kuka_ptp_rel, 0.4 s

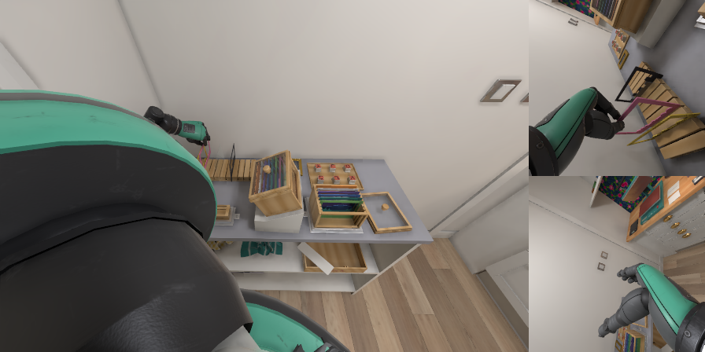R joints -2 39 48 122 -93 70 -97, 417 -383 556, 52 86 3, 82 -48 -32, 96, tips 15 -12 123, 21 106 124, 4 106 125, -13 107 122, -28 104 102. L joints -2 47 46 57 78 -73 -113, 347 709 168, 38 34 -86, -73 68 -5, 0, tips 15 -39 124, 17 -52 126, 6 -43 68, -10 -40 60, -22 -40 54. Torso joints 449. Base. Head 45 46. Camera 57 57 669, 49 49 -72, 71 -71 0

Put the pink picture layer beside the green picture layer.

R: PTP_REL {A1 0.04, A2 0.04, A3 -0.07, A4 -0.14, A5 0.01, A6 -0.03, A7 -0.07}
L: PTP_REL {A1 -4.51, A2 -2.87, A3 1.22, A4 21.01, A5 -6.98, A6 2.30, A7 23.40}
L: SET_middle({middle_x 0.0, middle_y -1.1, middle_z -1.9})
L: SET_ring({ring_x 0.1, ring_y -0.9, ring_z -1.4})
